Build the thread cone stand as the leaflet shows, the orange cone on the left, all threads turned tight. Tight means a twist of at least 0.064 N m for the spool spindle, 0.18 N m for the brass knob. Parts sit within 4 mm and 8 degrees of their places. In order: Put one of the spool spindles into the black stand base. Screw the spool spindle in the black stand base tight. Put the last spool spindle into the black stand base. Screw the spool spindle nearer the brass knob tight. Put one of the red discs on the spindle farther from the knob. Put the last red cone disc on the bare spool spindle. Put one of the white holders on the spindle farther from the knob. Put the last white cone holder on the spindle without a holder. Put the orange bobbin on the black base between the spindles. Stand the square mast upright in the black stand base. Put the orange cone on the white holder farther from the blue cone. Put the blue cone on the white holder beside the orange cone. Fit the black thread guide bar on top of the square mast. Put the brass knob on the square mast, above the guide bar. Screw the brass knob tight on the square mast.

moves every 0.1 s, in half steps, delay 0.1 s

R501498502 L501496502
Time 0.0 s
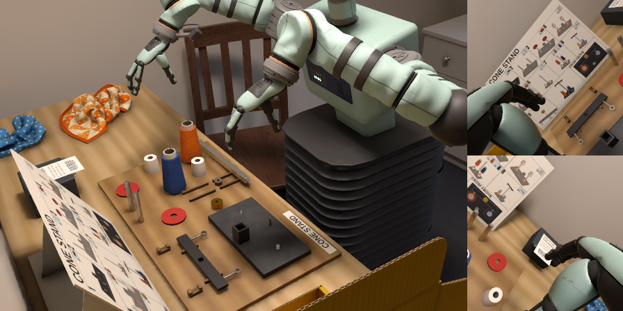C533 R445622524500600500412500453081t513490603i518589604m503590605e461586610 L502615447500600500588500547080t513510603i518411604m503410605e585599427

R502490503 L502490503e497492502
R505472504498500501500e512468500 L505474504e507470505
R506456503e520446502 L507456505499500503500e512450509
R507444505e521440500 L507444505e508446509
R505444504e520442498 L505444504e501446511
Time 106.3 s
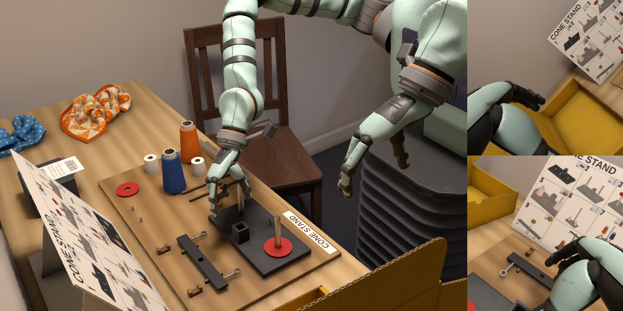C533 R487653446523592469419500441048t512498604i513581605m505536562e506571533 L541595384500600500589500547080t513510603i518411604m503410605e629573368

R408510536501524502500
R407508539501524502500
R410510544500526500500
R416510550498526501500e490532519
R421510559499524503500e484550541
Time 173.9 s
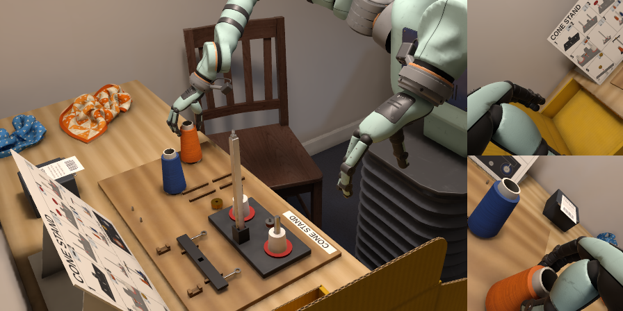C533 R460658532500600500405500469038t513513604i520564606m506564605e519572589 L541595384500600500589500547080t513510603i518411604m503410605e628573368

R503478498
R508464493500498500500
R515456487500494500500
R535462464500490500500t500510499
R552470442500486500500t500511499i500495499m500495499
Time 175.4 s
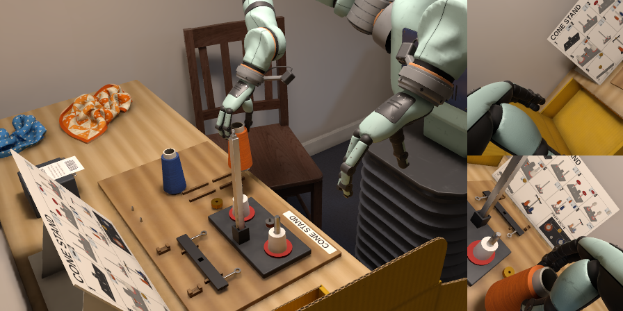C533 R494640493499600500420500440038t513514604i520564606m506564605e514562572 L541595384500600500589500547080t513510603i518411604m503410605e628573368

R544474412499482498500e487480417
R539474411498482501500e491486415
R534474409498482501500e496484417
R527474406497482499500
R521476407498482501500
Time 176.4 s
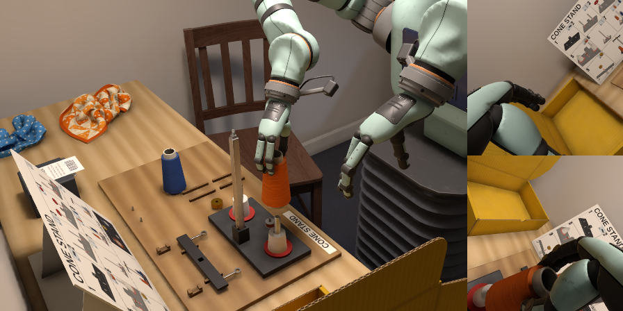C533 R512628441500600500445500416038t513514604i520564606m506564606e513555529 L541595384500600500589500547080t513510603i518411604m503410605e628573368

R500508493
hold
hold
hold
hold
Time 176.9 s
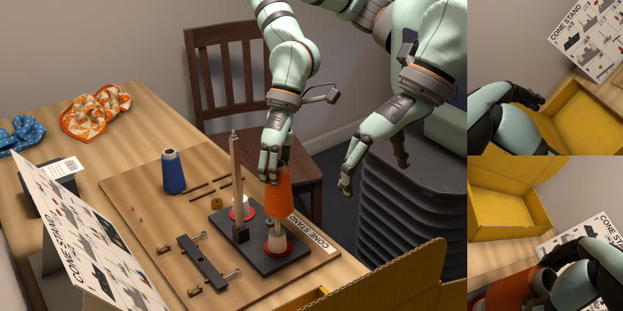C533 R512629437499600500448499415038t513514604i520564606m506564606e513557526 L541595384500600500589500547080t513510603i518411604m503410605e628573368

hold
R500498504
R499498505
hold
hold
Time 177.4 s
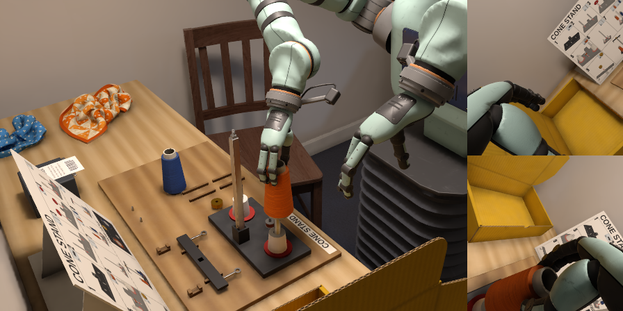C533 R512630438499600500448499415038t513514604i520564606m506564606e512557526 L541595384500600500589500547080t513510603i518411604m503410605e628573368

R502496503
hold
R500504504
R498522504
R496540505
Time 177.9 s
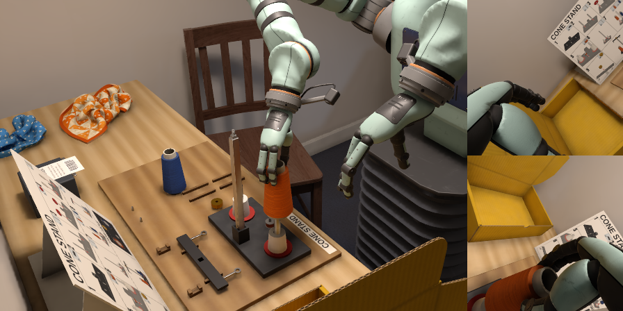C533 R512630438499600500447499415038t513514604i520564606m506564606e512558526 L541595384500600500589500547080t513510603i518411604m503410605e629573368

R498554504
R501562502
R502566503e490544483
R502558503
R502542503
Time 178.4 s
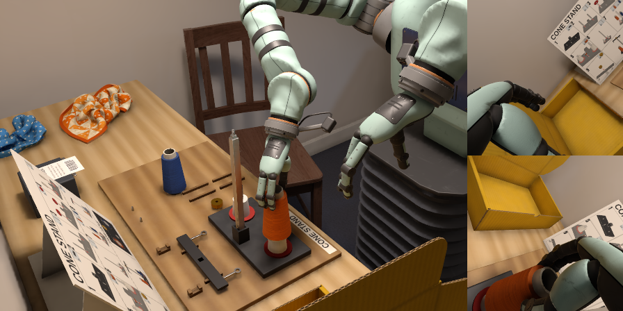C533 R511644438499600500447500415038t513514604i520564606m506564606e509568523 L541595384500600500589500547080t513510603i518411604m503410605e628573368

R502524503
hold
hold
R499496503
hold
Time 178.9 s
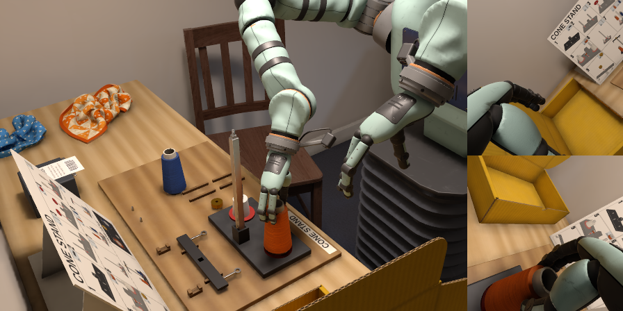C533 R511653438499600500448499415038t513514604i520564606m506564606e508572522 L541595384500600500589500547080t513510603i518411604m503410605e629573368

Rt500506499i499497499m500497499
R502498503t500501500i500499500m500499500
Rt500499500i500501500m500501500
Rt500499500i500502500m500502500
Rt500498500i500503500m500503500
Rt500497500i500503500m500503500
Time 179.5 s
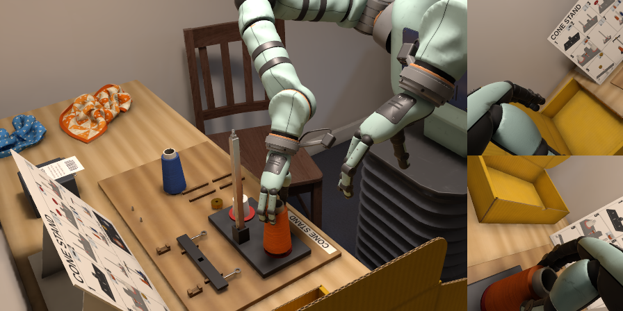C533 R511653438499600500448499415040t513512604i521565605m506565606e508573522 L541595384500600500589500547080t513510603i518411604m503410605e629573368

R501484502t500492500i500508500m500508500
R502462503t500494500
R502450503i500505500
R502452503m500502500
R502464503
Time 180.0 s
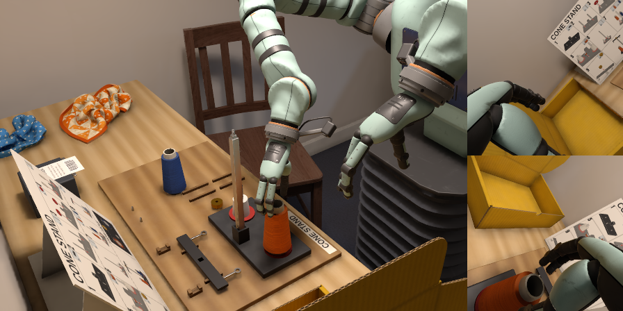C533 R511647438499600500448499415055t513506605i520574605m506573606e509568523 L541595384500600500589500547080t513510603i518411604m503410605e629573368

hold
hold
hold
R505478525500504500500
R508460551500508500500
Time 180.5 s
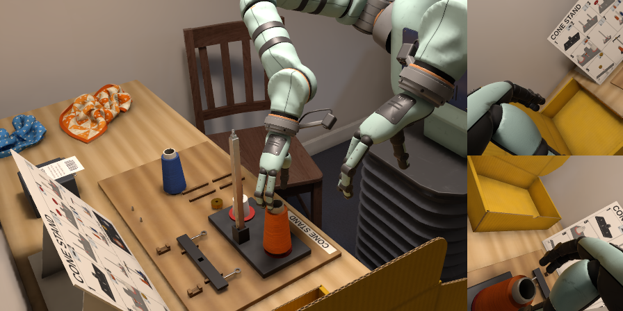C533 R511642439499600500447500415056t513505604i521574605m506574606e510565524 L541595384500600500589500547080t513510603i518411604m503410605e628573368

R502462577500512500500e502462561
R490474591500514500500e501468575
R465492589502516499500
R441508582502516499500
R429514577502514499500
